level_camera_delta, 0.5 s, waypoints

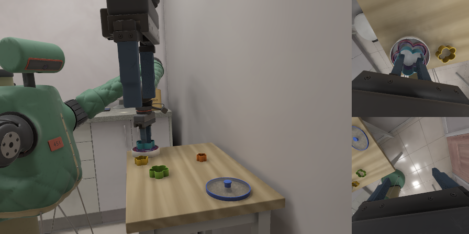R -49 21 337, 0 100 0, -5 0 -100, 110. L -135 262 958, 0 100 0, -32 1 -95, 32. Camera 316, -1 17 99, 100 5 0

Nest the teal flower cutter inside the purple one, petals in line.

R500500500500500500500 L500510500500500500501
